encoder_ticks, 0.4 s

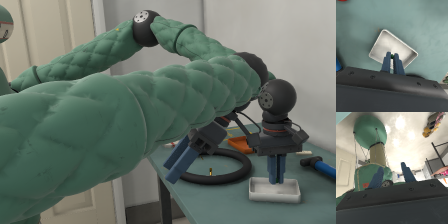R joints -26 105 34 123 139 -112 59, 452 -442 177, -63 14 -77, -22 -98 0, 48. L joints 117 -10 -122 74 129 -66 149, 758 -314 45, 0 0 -100, -99 17 0, 9. Torso joints 461. Camera 298 -999 426, 26 94 -24, 96 -28 -6
1754,3245,2438,3442,3624,775,2719,48,3384,1932,660,2891,3515,1295,3738,9,461

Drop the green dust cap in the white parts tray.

1756,3244,2438,3443,3624,774,2720,48,3365,1928,653,2895,3499,1312,3747,0,461
